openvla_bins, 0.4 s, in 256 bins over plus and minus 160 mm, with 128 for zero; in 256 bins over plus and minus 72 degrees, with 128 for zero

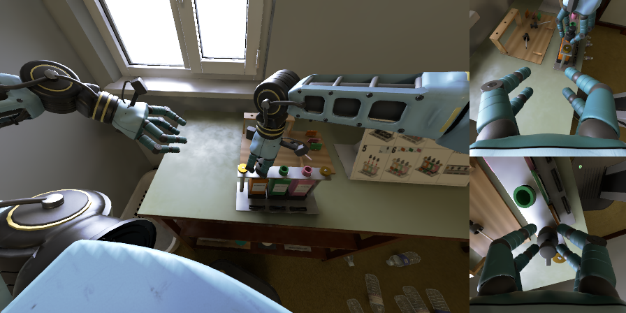R 77 28 458, 0 64 77, -48 67 -56, 29, tips 19 -23 131, 19 22 131, -19 22 131, -19 -22 131. L -147 -55 410, 75 28 60, 22 75 -62, 50, tips 19 33 131, 19 -33 131, -19 -33 131, -19 33 131. Base. Camera 532, 0 -64 -77

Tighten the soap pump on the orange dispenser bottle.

128 129 128 128 130 130 40 128 133 128 128 123 128 128 122 128 128 133 128 128 128 128 128 128 128 114 128 128 128 128 128 128 128 128 128 128 128 128 128 128 128
